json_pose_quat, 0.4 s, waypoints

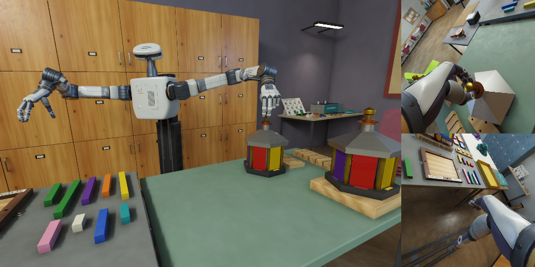R 601 -271 283, 0 0 -100, 100 0 0, 96, tips 15 -12 123, 21 106 124, 4 106 125, -13 107 122, -28 104 102. L 259 729 263, 0 0 -100, -98 -19 0, 22, tips 15 -27 124, 24 -63 125, 6 -66 125, -11 -43 56, -22 -42 51. Base. Camera 1164 759 368, -91 -35 -21, -35 94 -4
{"right": {"position": [0.601, -0.271, 0.283], "rotation": [0.001, -0.707, -0.707, 0.000], "gripper": 0.096, "thumb": [0.015, -0.012, 0.123], "index": [0.021, 0.106, 0.124], "middle": [0.004, 0.106, 0.125], "ring": [-0.013, 0.107, 0.122], "little": [-0.028, 0.104, 0.102]}, "left": {"position": [0.259, 0.729, 0.263], "rotation": [0.001, 0.771, -0.637, 0.000], "gripper": 0.022, "thumb": [0.015, -0.027, 0.124], "index": [0.024, -0.063, 0.125], "middle": [0.006, -0.066, 0.125], "ring": [-0.011, -0.043, 0.056], "little": [-0.022, -0.042, 0.051]}, "base": [0.000, 0.000, 0.000]}

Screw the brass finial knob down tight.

{"left": {"position": [0.260, 0.730, 0.263], "rotation": [-0.003, 0.404, -0.915, -0.001], "gripper": 0.007, "thumb": [0.015, -0.046, 0.118], "index": [0.022, -0.055, 0.122], "middle": [0.006, -0.056, 0.122], "ring": [-0.011, -0.044, 0.055], "little": [-0.021, -0.041, 0.051]}}
